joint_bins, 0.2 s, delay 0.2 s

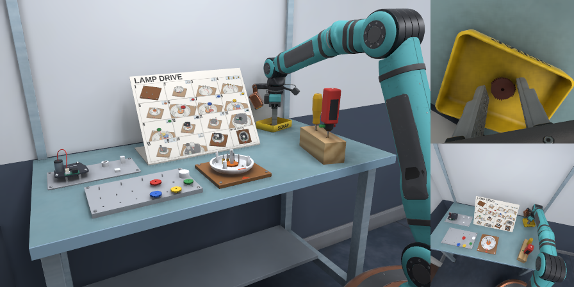R joints 49 19 90 0 71 -56, 563 -586 29, 0 0 -100, -11 99 0, 35. Base. Camera 369 840 410, 29 -90 -32, -95 -30 -3

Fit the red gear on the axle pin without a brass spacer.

127 123 120 128 142 129 82 128 128 128
